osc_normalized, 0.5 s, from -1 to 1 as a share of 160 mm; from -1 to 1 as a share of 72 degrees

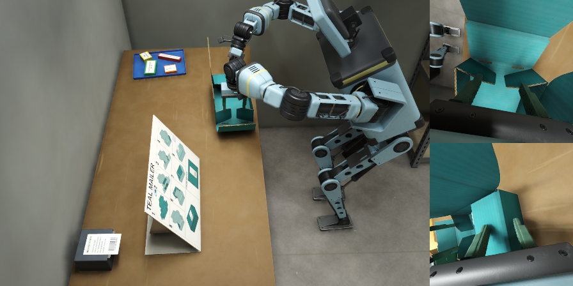R 610 -145 86, 39 53 -75, 5 -83 -56, 47. L 590 86 86, 2 -2 -100, 100 0 2, 72. Base. Camera 658 1433 1323, 1 -68 -74, -100 2 -4

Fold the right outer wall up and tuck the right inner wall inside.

[0.012, 0.047, -0.042, -0.178, -0.009, -0.006, 0.09, 0.000, 0.000, 0.000, 0.000, 0.000, 0.000, -0.33, 0.000, 0.000, 0.000]
